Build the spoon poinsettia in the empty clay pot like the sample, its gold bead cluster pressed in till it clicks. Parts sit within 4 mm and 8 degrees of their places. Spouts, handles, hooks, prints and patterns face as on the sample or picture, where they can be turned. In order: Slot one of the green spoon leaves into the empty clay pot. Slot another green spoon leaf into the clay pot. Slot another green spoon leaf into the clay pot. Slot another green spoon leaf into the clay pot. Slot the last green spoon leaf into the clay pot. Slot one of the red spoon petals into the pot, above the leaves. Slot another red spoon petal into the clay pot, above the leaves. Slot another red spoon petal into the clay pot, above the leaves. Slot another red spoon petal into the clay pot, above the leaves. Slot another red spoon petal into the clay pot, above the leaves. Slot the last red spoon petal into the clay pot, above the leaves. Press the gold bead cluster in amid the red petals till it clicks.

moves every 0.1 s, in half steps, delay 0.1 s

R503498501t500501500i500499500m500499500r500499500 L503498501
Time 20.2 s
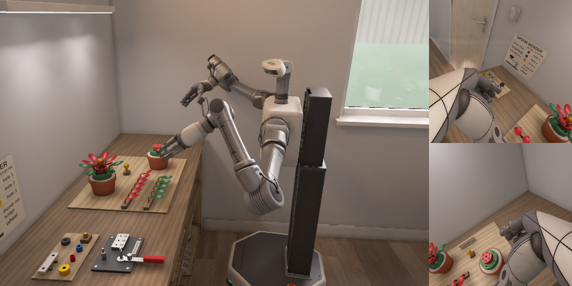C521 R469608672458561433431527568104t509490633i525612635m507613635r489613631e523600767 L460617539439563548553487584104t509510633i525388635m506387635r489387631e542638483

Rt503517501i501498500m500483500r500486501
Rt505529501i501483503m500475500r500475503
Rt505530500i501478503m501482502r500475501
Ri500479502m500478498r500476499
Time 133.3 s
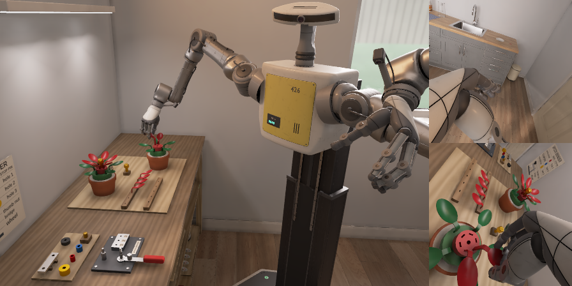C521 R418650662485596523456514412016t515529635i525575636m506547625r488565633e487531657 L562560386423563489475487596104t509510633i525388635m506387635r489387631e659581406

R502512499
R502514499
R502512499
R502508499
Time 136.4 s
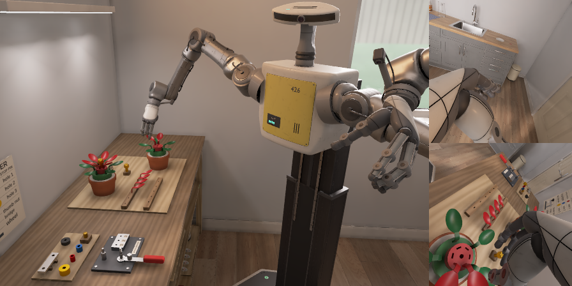C521 R418646650476596514496513401022t514525634i525578635m506549625r488570632e485531656 L562560386423563489475487596104t509510633i525388635m506387635r489387631e659581407

R504500472500468500500
R502498478498474501500
R502498484497480499500
R502498488499486498500
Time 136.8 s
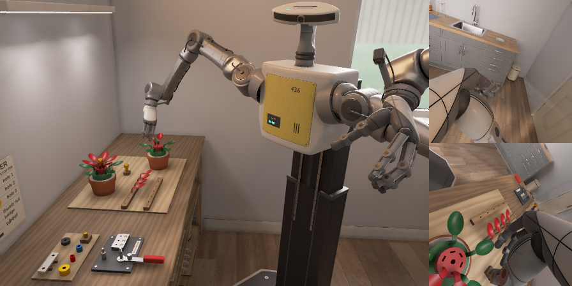C521 R418647644472596507520513403022t514525634i525578635m506549625r488570632e483533655 L562560386423563489475487596104t509510633i525388635m506387635r489387631e659581407

hold
hold
hold
R503498497500494500500
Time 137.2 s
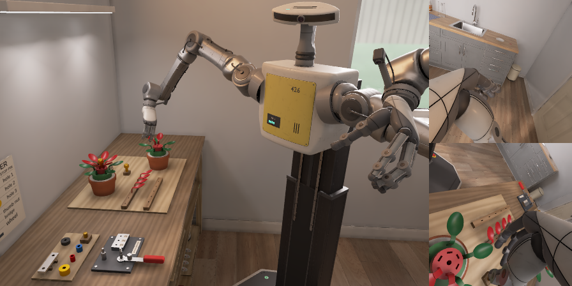C521 R418647642473596505526513404022t514525634i525578635m506549625r488570632e482534655 L562560386423563489475487596104t509510633i525388635m506387635r489387631e659581407

R503498490498486501500
R501498482498476501500
R501500476500470500500
R501500470500466500500
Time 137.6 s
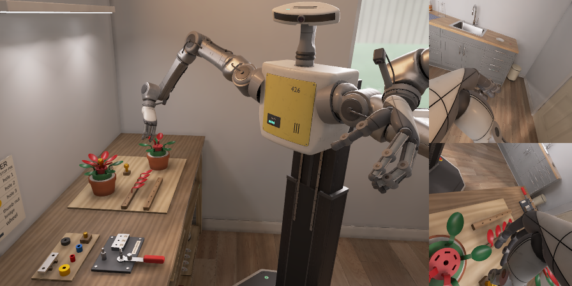C521 R418647641472596503533512406022t514525634i525578635m506549625r488570632e480535654 L562560386423563489475487596104t509510633i525388635m506387635r489387631e659581407

R502500469498462501500
R502500469498460501500
R502500467500460500500
R502500469500460500500
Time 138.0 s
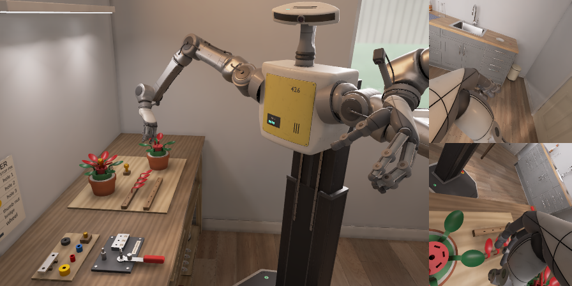C521 R418647633472596494560512421022t514525634i525578635m506549625r488570632e477538653 L562560386423563489475487596104t509510633i525388635m506387635r489387631e659581407

R502500467498460501500
R501502470499462498500
R500502468499462498500
R502502467500462500500
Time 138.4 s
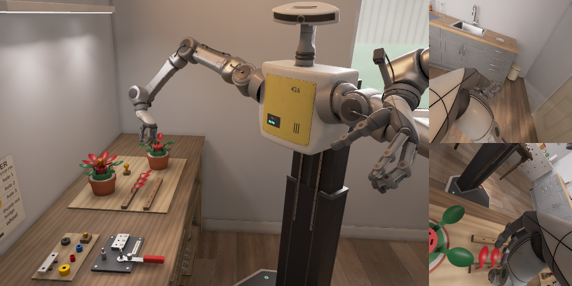C521 R418647626476596485580512442022t514525634i525578635m506549625r488570632e473542650 L562560386423563489475487596104t509510633i525388635m506387635r489387631e659581407

R502502467500460500500
R501502470500460500500e473512476
R500502468499462498500
R499502466499462498500
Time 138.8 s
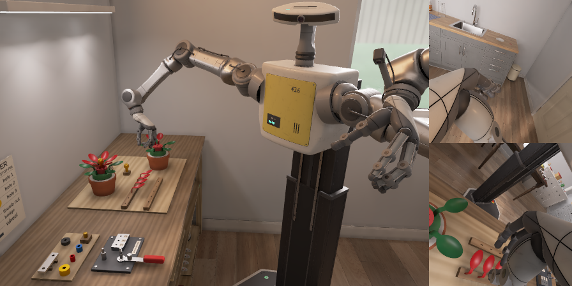C521 R418648619481596478594511468022t514525634i525578635m506549625r488570632e468545647 L562560386423563489475487596104t509510633i525388635m506387635r489387631e659581407

R502504467499460498500
R500502468500460500500
R502504467500462500500
R502504467500462500500
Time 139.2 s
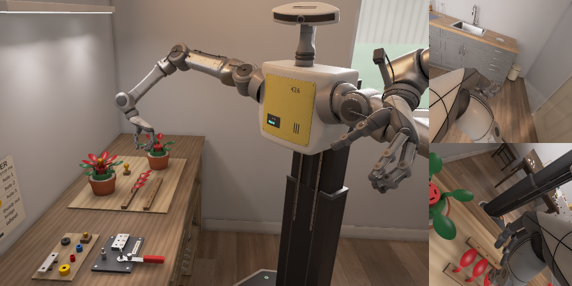C521 R417649611489596473599510496022t514525634i525578635m506549625r488570632e462548642 L562560386423563489475487596104t509510633i525388635m506387635r489387631e659581407

R500504468499460498500
R500506468499460498500
R500508468500462500500
R500508468500462500500
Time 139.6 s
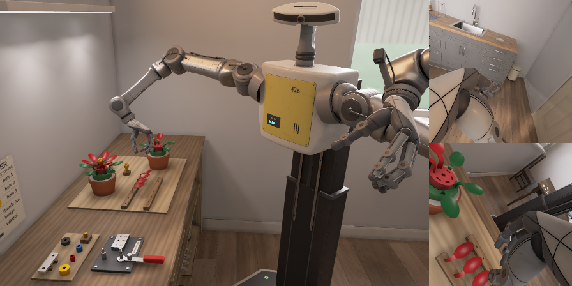C521 R417651604498596471596510525022t514525634i525578635m506549625r488570632e458551636 L562560386423563489475487596104t509510633i525388635m506387635r489387631e659581407

R501506465500460500500
R502506467500460500500
R500508468500460500500
R500510468499462498500
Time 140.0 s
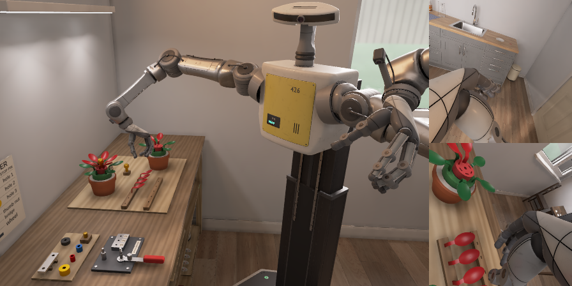C521 R417652598506596471587510549022t514525634i525578635m506549625r488570632e453553631 L562560386423563489475487596104t509510633i525388635m506387635r489387631e659581407

R500512468501462497500
R500512468502460499500e476508458
R501514470500460500500e480504461
R501514470500462500500
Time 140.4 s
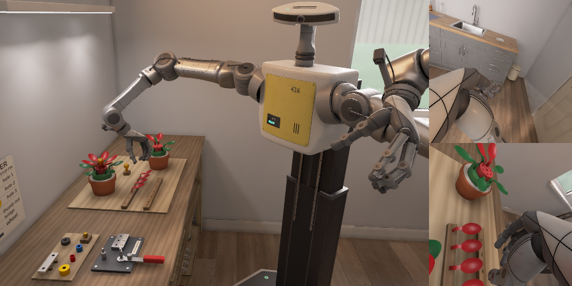C521 R417655591515595474569509572022t514525634i525578635m506549625r488570632e449556623 L562560386423563489475487596104t509510633i525388635m506387635r489387631e659581407

R501516471500462500500
R501518471500460500500
R502520473500460500500
R500522474502462499500
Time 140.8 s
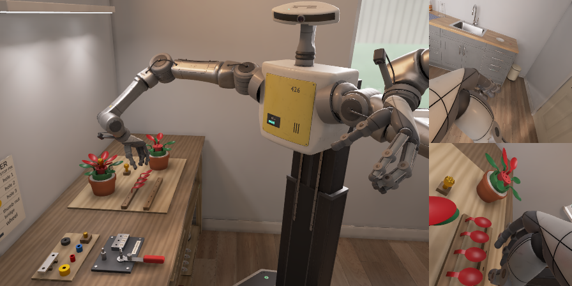C521 R417659584523595480541509591022t514525634i525578635m506549625r488570632e445557616 L562560386423563489475487596104t509510633i525388635m506387635r489387631e659581407

R501524476502462499500
R500526478500462500500
R501528482501462502500
R501532487501466502500
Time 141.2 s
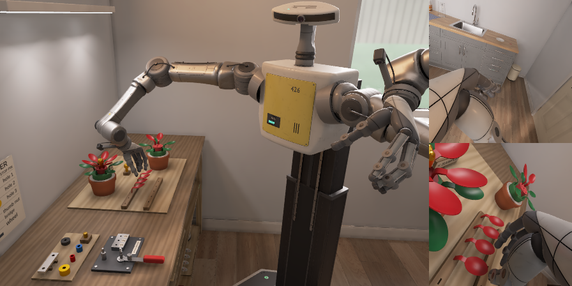C521 R417665579529595488514508599022t514525634i525578635m506549625r488570632e442560609 L562560385423563489475487596104t509510633i525388635m506387635r489387631e659581407

R502536488500472500500
R502536495500482500500
R502530499
R501516502
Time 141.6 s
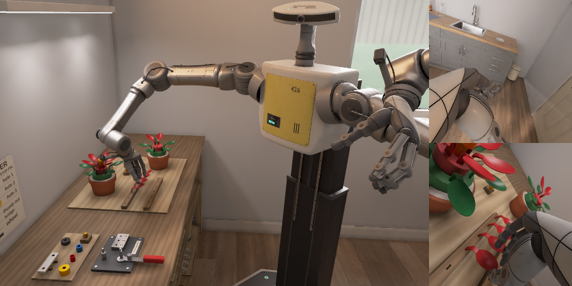C521 R417672576531595495493508599022t514525634i525578635m506549625r488570632e441564604 L562560385423563489475487596104t509510633i525388635m506387635r489387631e659581407

R501504502
hold
R503498501500498500500
hold
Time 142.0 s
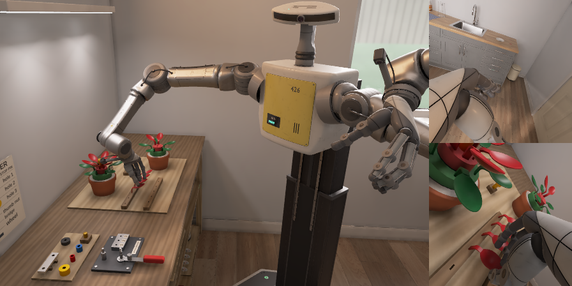C521 R417675576530595495492508599022t514525634i525578635m506549625r488570632e441566604 L562560386423563489475487596104t509510633i525388635m506387635r489387631e659581407

hold
R500508500
R500516500
R501520502
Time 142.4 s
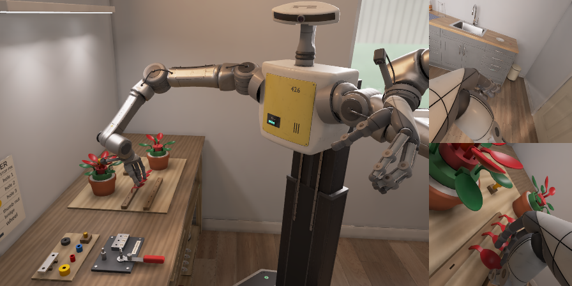C521 R417675576531595495492508599022t514525634i525578635m506549625r488570632e441566603 L562560385423563489475487596104t509510633i525388635m506387635r489387631e659581407

R501518502
R503514501
R503510501
R501506502
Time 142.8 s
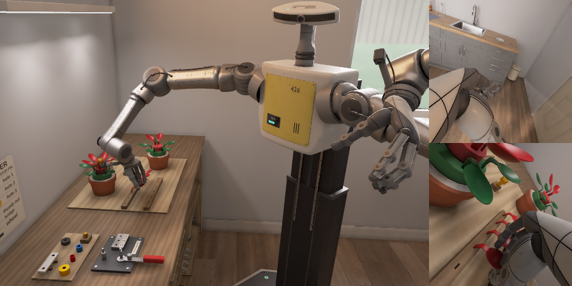C521 R417680576531595495492508599022t514525634i525578635m506549625r488570632e441569602 L562560385423563489475487596104t509510633i525388635m506387635r489387631e659581407

hold
hold
hold
Rt500502500i500498500
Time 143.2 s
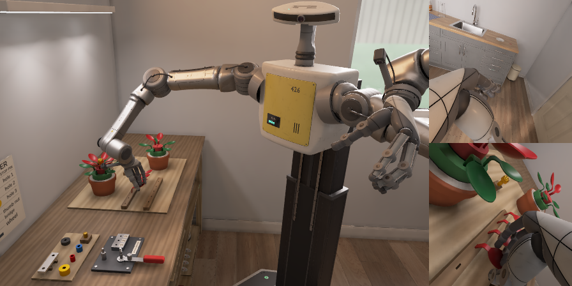C521 R417681576531595495492508599022t514525634i525578635m506549625r488570632e441570602 L562560386423563489475487596104t509510633i525388635m506387635r489387631e659581407

Rt500502501r500498500
hold
Rt500502501i500498500
Rt501504500r500498500
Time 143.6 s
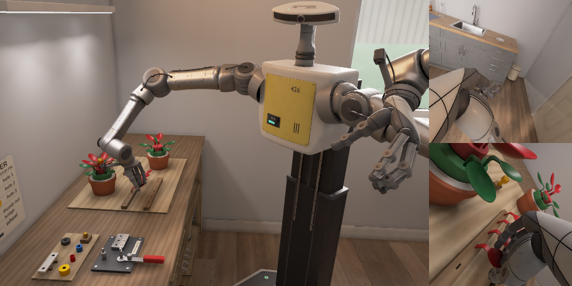C521 R417681576531595495492508599020t515526635i525576635m506549625r488569632e441570602 L562560386423563489475487596104t509510633i525388635m506387635r489387631e659581407

Rt501505500
Rt501506499r500498500
Rt501507499i501498500
Rr500498500
Rt501507499
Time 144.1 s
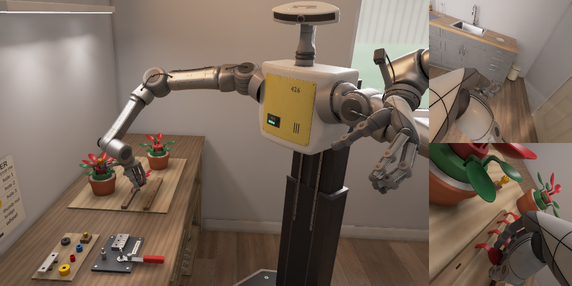C521 R417680576531595495492508599016t515530635i526576635m506549625r488567632e441570602 L562560385423563489475487596104t509510633i525388635m506387635r489387631e659581407

hold
Rt501507499i499497500
hold
hold
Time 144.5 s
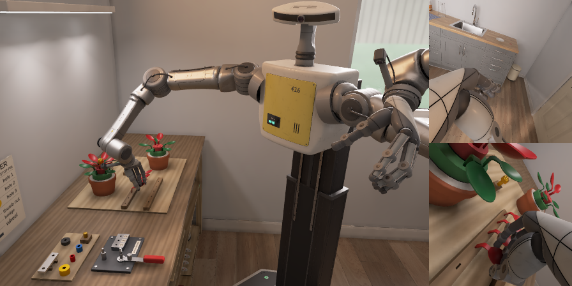C521 R417680576531595495492508599015t515531635i527577636m506549625r488567632e441570602 L562560385423563489475487596104t509510633i525388635m506387635r489387631e659581407

hold
hold
R501500502
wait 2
R501488502
R501476502
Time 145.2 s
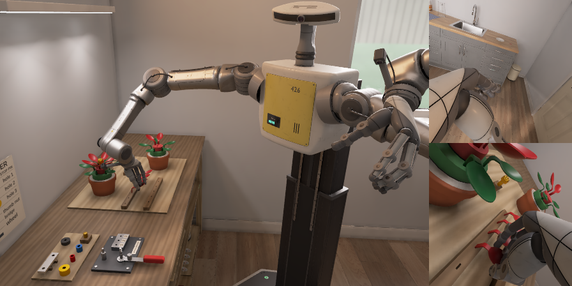C521 R417680576531595495492508599015t515531635i526577636m506549625r488567632e441570602 L562560385423563489475487596104t509510633i525388635m506387635r489387631e659581407

R501466502
R503462503
R502452504500504500500e501466508
R502446506500512500500
